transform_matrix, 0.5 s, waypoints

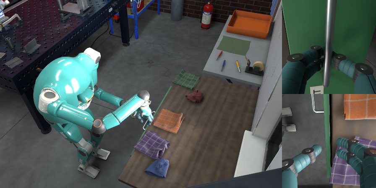R 562 17 856, 1 0 -100, 100 0 1, 26, tips 0 -22 146, 12 21 147, -12 21 147. L 526 201 676, 98 -4 -19, -19 0 -98, 0, tips 0 3 142, 12 -2 144, -12 -2 143. Base. Camera 1000 -872 2078, -32 64 -70, 91 42 -4
right matrix: 0.001 1.000 0.006 0.562 1.000 -0.001 0.005 0.017 0.005 0.006 -1.000 0.856; gripper: 0.026; thumb: 0.000 -0.022 0.146; index: 0.012 0.021 0.147; middle: -0.012 0.021 0.147
left matrix: -0.035 -0.194 0.980 0.526 -0.999 -0.005 -0.036 0.201 0.012 -0.981 -0.194 0.676; gripper: 0.000; thumb: 0.000 0.003 0.142; index: 0.012 -0.002 0.144; middle: -0.012 -0.002 0.143
base: 0.000 0.000 0.000

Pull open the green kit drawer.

right matrix: 0.001 1.000 0.007 0.562 1.000 -0.001 0.005 0.017 0.005 0.007 -1.000 0.856; middle: -0.012 0.020 0.147
left matrix: -0.036 -0.189 0.981 0.331 -0.999 -0.005 -0.037 0.207 0.012 -0.982 -0.188 0.675; thumb: 0.000 -0.014 0.132; index: 0.012 0.010 0.138; middle: -0.012 0.010 0.138
